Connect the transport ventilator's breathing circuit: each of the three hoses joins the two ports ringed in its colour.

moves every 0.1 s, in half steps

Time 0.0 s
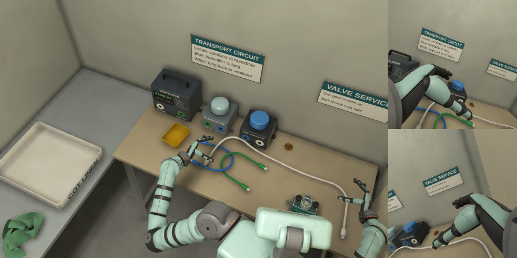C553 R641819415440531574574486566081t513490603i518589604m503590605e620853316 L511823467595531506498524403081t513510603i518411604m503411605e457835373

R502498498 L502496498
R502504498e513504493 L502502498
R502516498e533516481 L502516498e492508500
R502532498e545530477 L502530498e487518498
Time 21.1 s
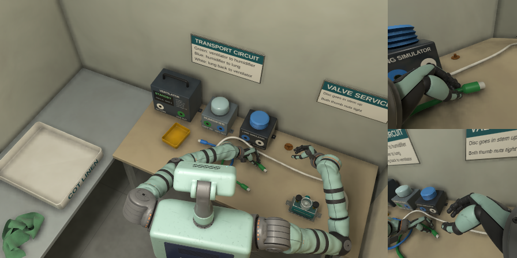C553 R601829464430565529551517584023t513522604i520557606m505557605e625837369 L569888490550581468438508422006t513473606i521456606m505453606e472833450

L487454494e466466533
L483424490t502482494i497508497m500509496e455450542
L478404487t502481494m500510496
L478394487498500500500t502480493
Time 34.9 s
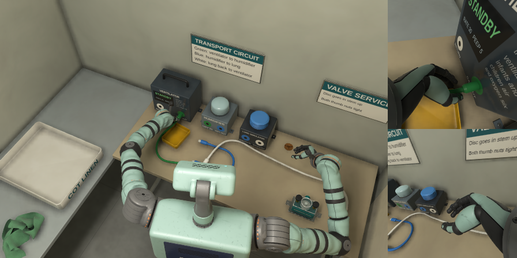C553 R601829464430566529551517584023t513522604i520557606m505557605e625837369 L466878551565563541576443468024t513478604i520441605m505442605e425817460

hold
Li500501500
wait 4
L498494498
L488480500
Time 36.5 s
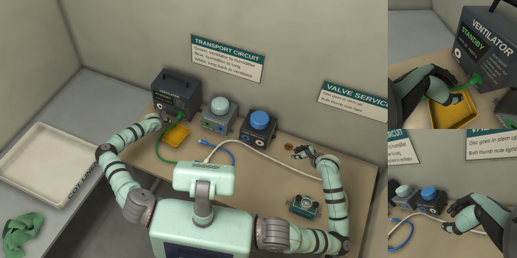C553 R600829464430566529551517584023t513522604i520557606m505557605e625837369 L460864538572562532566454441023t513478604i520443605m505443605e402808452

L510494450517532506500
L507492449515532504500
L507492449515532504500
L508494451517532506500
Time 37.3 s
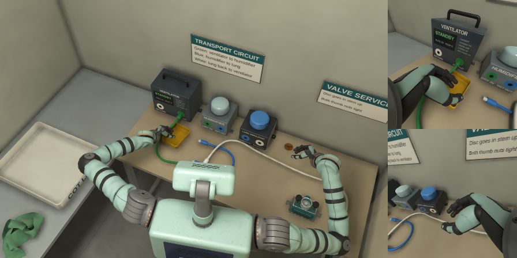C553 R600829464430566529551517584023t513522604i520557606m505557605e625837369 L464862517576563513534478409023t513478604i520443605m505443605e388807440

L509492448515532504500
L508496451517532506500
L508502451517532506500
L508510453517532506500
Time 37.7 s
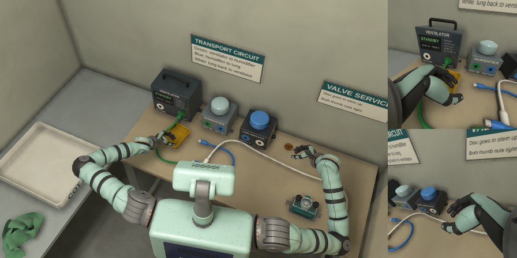C553 R600829464430566529551517584023t513522604i520557606m505557605e625837369 L466862506575566503511491401023t513478604i520443605m505443605e384805435

L506520455517530506500
L505534459515530506500
L503546461515530504500
L502550466510520503500
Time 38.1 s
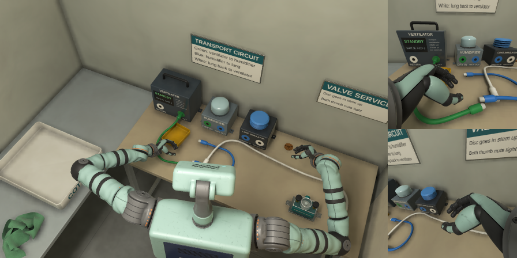C553 R600829464430566529551517584023t513522604i520557606m505557605e625837369 L467870495571570493485505401023t513478604i520443605m505443605e383808433

L500544470504508501500
L499526480
hold
L500498498500500500500
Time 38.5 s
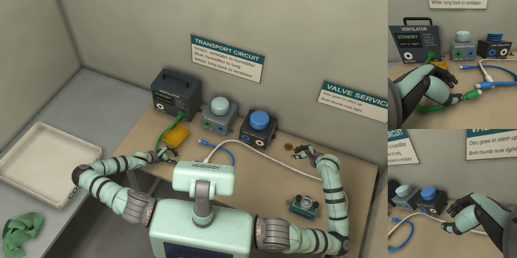C553 R600829464430566529551517584023t513522604i520557606m505557605e625837369 L467877491570571492481507402023t513478604i520443605m505443605e382813431

hold
L502500500
L510514501
L516528500500502500500
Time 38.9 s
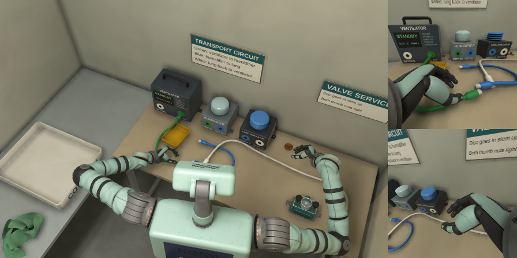C553 R600829464430566529551517584023t513522604i520557606m505557605e625837369 L468878492570571491481507402023t513478604i520443605m505443605e383815431

L520534499
L520536499
L516532500
L512526498
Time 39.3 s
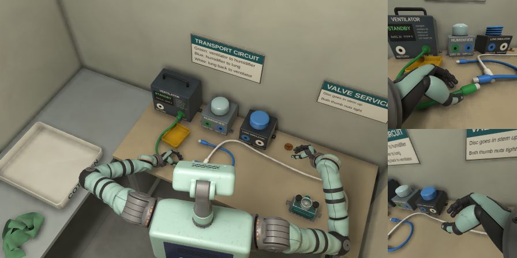C553 R600829464430566529551517584023t513522604i520557606m505557605e625837369 L472886492570570491480507402023t513478604i520443605m505443605e387823433

L506514497
L501502496
hold
Lt500498500i500503500m500502500
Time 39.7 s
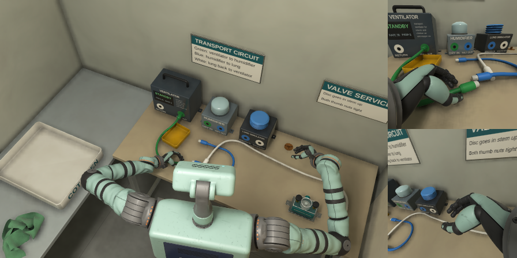C553 R600829464430566529551517584023t513522604i520557606m505557605e625837369 L473888492570571491480507402023t513478604i520443605m506442605e388825432

Lt500495500i500505500m500505500
L500500498i500505500
Lt500496500i500505500
Lt500496500i500505500m499505500
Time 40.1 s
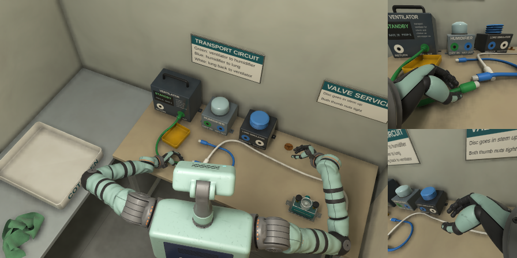C553 R600829464430566529551517584023t513522604i520557606m505557605e625837369 L473888492570571491480507402015t513474604i520448605m506445605e388825432

Lt500496500i500505500m499505500
Lt500496500i500506500m499505500
Lt500496500i500501500m499506500
Lt500495500
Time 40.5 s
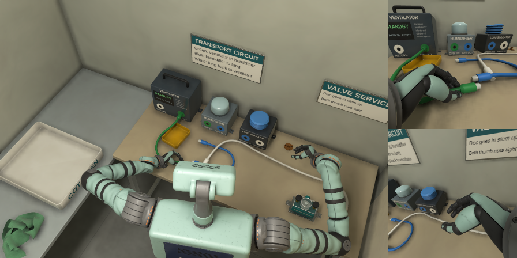C553 R600829464430566529551517584023t513522604i520557606m505557605e625837369 L473888492570570491480508402010t513472605i521452606m506447606e388825432

Lt500494499m500506499
Lt500493499m500507499
Lt500493499
Lt500498499m499505499
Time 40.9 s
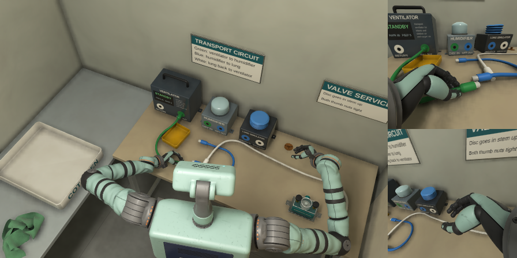C553 R600829464430566529551517584023t513522604i520557606m505557605e625837369 L473888492570570491480508402008t513470605i521450606m506449606e388825432

Lt500492498i499505499m499505498
Lt500489496i499507498m499507497
hold
hold
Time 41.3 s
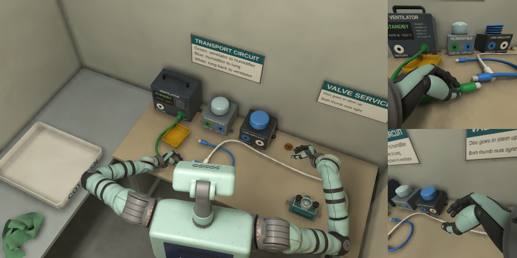C553 R600829464430566529551517584023t513522604i520557606m505557605e625837369 L473888492570570491480508402007t513470605i521452606m506449606e388825432

hold
hold
Lt500489497
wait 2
L499480496
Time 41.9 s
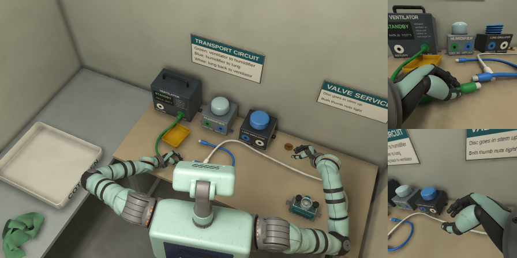C553 R600829464430566529551517584023t513522604i520557606m505557605e625837369 L473888492570570491480508402007t513470605i521452606m507449606e388825432

L499458496500500498500
L499444496505494489500
L499440496510486481500
L501444496511478478500e487564435
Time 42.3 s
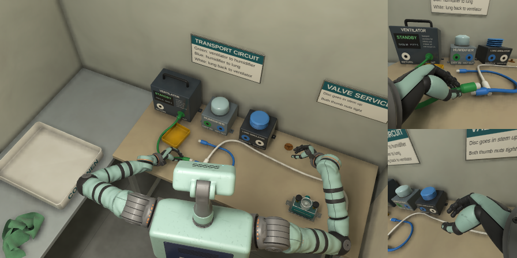C553 R600829464430566529551517584023t513522604i520557606m505557605e625837369 L474877492576565497486512402007t513470605i521452606m506449606e384826427

L504452497511472478500e501578431
L504456501512470480500e517586433
L507458507510468485500e533586441
L514460514505466491500e544578464
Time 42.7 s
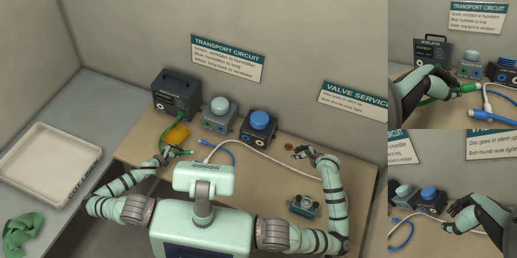C553 R600829464430566529551517584023t513522604i520557606m505557605e625837369 L475867493582554519510520402007t513470605i521452606m506449606e387843413

L521458519500464498500e555566489
L527464523496464503500e566558507
L530472526492466503500
L532480530490466503500
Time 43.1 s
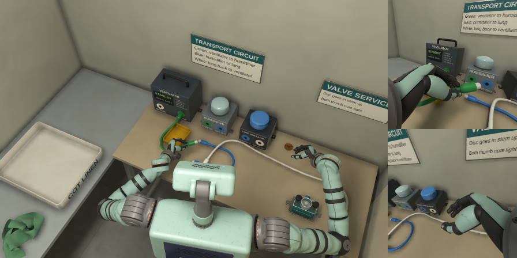C553 R600829464430566529551517584023t513522604i520557606m505557605e625837369 L481860500573556540538516409007t513470605i521452606m506449606e400855414

L534484532490466503500
L535488534490466503500
L533494534490464503500
L531500534490464503500
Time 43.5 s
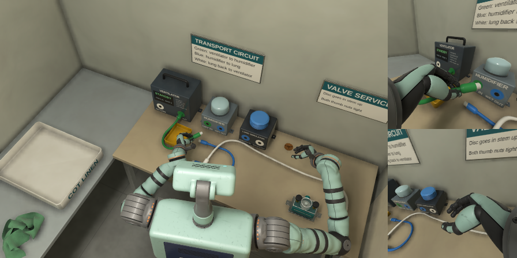C553 R601829464430566529551517584023t513522604i520557606m505557605e625837369 L488858508561560552558511419007t513470605i521452606m506449606e423864420

L529504535490466501500e597506530
L527512535490466501500e587498529
L523520533488466502500e577488530
L518526530488466500500e564482530
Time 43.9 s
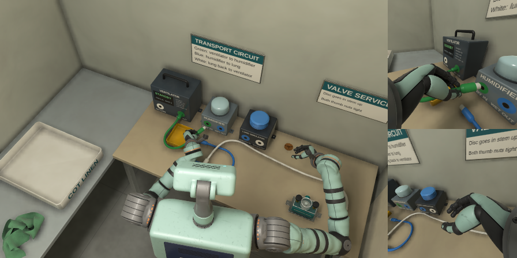C553 R601829464430566529551517584023t513522604i520557606m505557605e625837369 L494863517543567561579504439007t513470605i521452606m506449606e442863427

L514532530490468499500e560480526
L517542534492472499500e558478525
L519550540492478499500
L515548534494488499500
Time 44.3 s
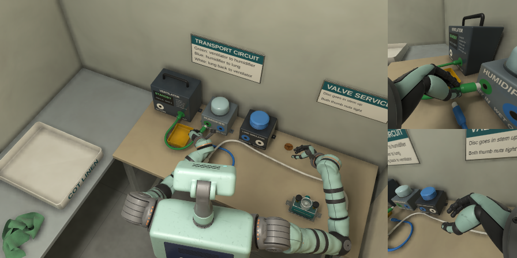C553 R601829464430566529551517584023t513522604i520557606m505557605e625837369 L498873525532571563589500455007t513470605i521452606m506449606e455858432

L509538525
L502520514
hold
hold
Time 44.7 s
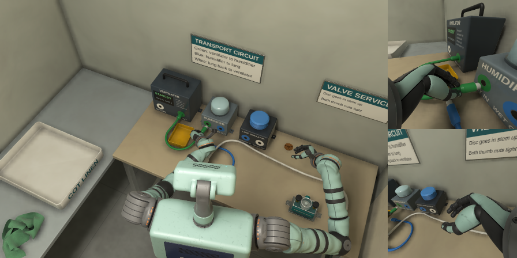C553 R601829464430566529551517584023t513522604i520557606m505557605e625837369 L499877528531571563590500456007t513470605i521452606m506449606e457856435

hold
Lt500490497
L500496500500498500500
L504496499500490500500
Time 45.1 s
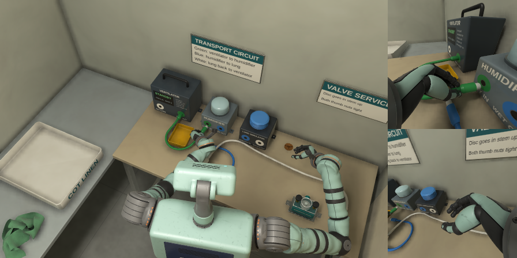C553 R601829464430566529551517584023t513522604i520557606m505557605e625837369 L499877528530571564590500457007t513470605i521452606m506449606e457856435

L506496501498484500500
L510494501498480502500
L510494501498480502500e534474516
Le516482514
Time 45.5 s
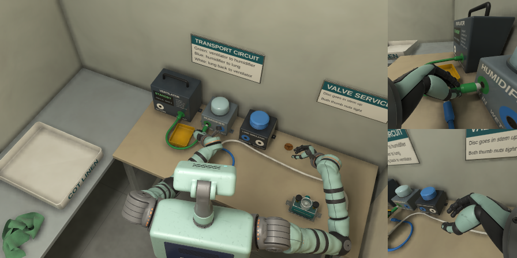C553 R601829464430565529551517584023t513522604i520557606m505557605e625837369 L502877529521572566595500470007t513470605i521453606m506449606e465852437

L498496498500496500500
hold
L498496498
hold
hold
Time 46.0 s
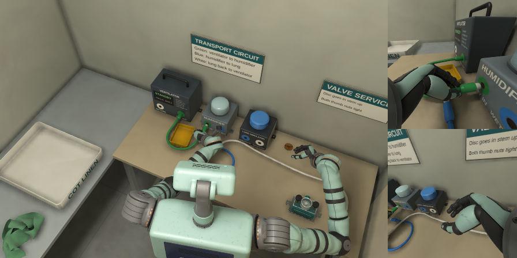C553 R601829464430566529551517584023t513522604i520557606m505557605e625837369 L501877529520572567596500471007t513470605i521453606m506449606e466851437

L498498502
L497498506
L499498508
L503498508
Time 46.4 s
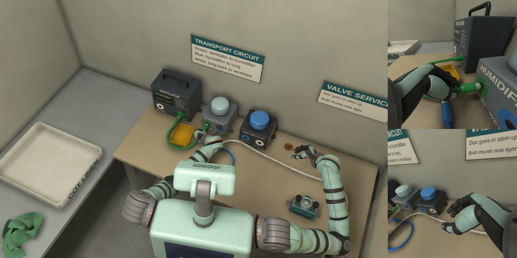C553 R601829464430565529551517584023t513522604i520557606m505557605e625837369 L501877530520572567596500471007t513470605i521453606m506449606e466850438

L503496510
L503496510
hold
Lt501489497
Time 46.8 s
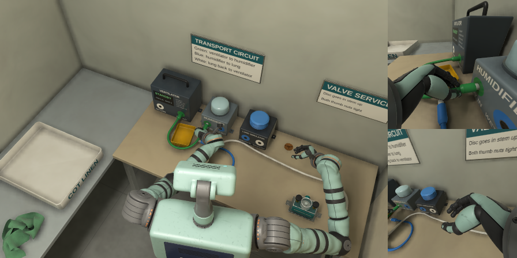C553 R601829464430566529551517584023t513522604i520557606m505557605e625837369 L503877532520572566596501471007t513470605i521453606m506449606e468848440

hold
hold
L503498508
L506500517e509472523
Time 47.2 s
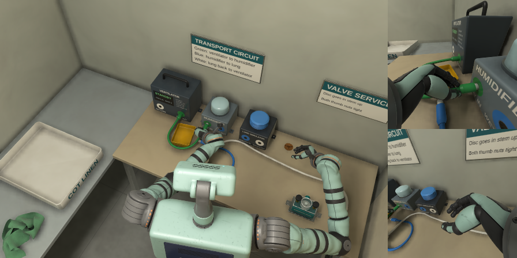C553 R600829463430566529551517584023t513522604i520557606m505557605e625837369 L503877533520572566596500471007t513470605i521453606m506449606e468847440

L509500521e511468525
L509500521e517468520
L511502521e516470518
L513504521t503490497e514472516
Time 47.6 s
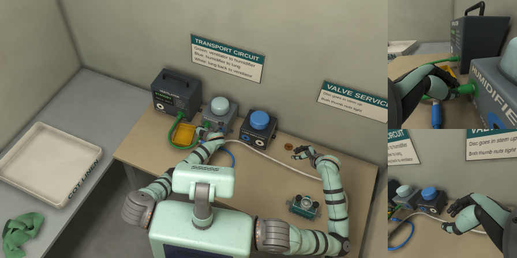C553 R600829463430566529551517584023t513522604i520557606m505557605e625837369 L504877535520572567596501471006t507469605i521453605m506448607e470842444

L509506521m499508497
L504506518
L504504514
L504502514
